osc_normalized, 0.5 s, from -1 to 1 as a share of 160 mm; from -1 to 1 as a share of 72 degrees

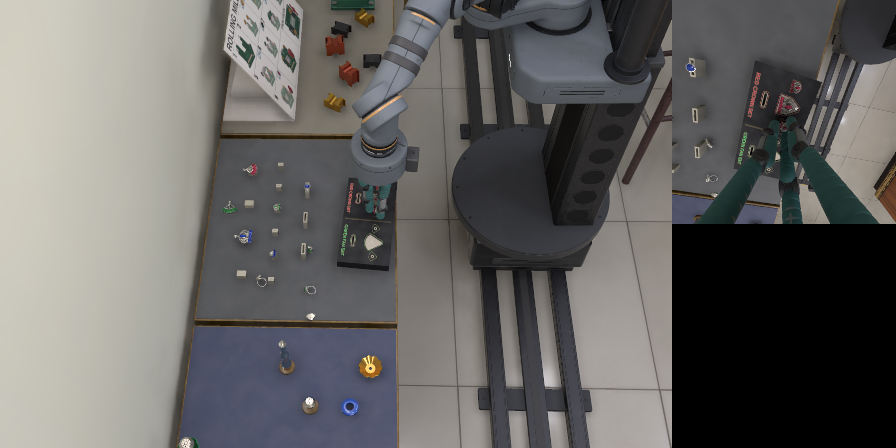R 440 435 40, 0 0 -100, -60 -80 0, 14. Base. Camera 470 1315 1345, 3 -54 -84, -100 -1 -3

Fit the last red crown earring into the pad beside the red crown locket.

[0.000, 0.001, -0.027, 0.003, 0.001, 0.002, 0.85, 0.000, 0.000, 0.000]
